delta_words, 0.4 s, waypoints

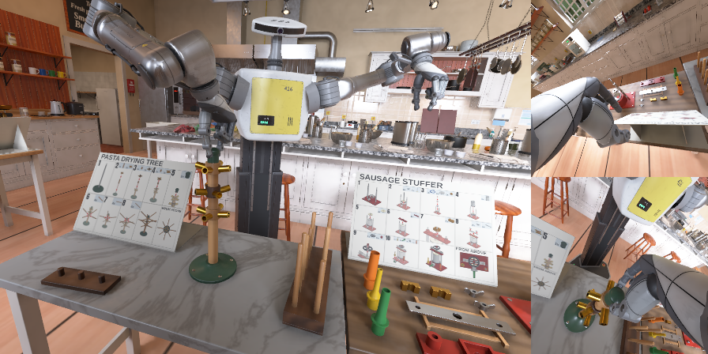R -126 119 637, -3 100 -6, 46 7 89, 14, tips 15 29 134, 20 70 135, 7 48 67, -11 46 60. L 531 -33 866, 0 100 0, -26 0 97, 24, tips 14 -23 134, 17 -78 135, 7 -47 80, -11 -43 71. Base. Camera 471, 2 27 96, 100 -6 0

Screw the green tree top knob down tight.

R left 3 up 1 cw 43 tipright 1 close 14t508529490i501474490m500500501r500499500 L left 1 open 1t500500500i499499500m500500500r500500500 B500500500
